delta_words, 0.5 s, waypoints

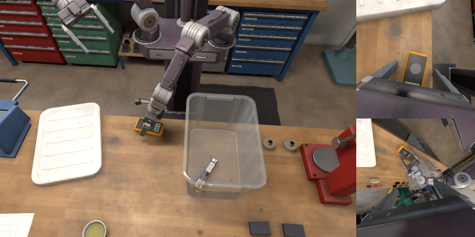R -283 567 735, 64 63 -44, 68 -19 70, 110. L -131 942 617, -33 94 9, 26 -1 97, 110. Camera 993, 2 82 57, 100 -2 0

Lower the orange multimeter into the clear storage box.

R right 0 tipaway 0 L left 5 down 31 away 1 tipaway 0
